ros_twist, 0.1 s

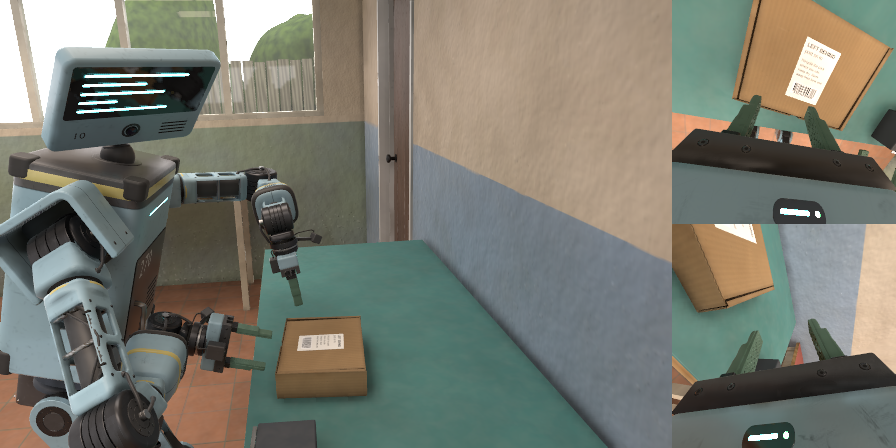R 352 -168 150, 97 -1 -26, 26 1 97, 65. L 430 63 167, 18 -8 -98, 4 -100 9, 62. Base. Camera 433 -1147 693, 8 96 -27, 99 -9 -3

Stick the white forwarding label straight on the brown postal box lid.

right_twist: {linear: {x: -0.008, y: -0.080, z: 0.008}, angular: {x: -0.02, y: -0.11, z: 0.00}}
right_gripper: {position: 0.071}
left_twist: {linear: {x: -0.038, y: 0.149, z: 0.063}, angular: {x: -0.16, y: 0.03, z: 0.27}}
left_gripper: {position: 0.069}
cmd_vel: {linear: {x: 0.000, y: 0.000}, angular: {z: 0.00}}
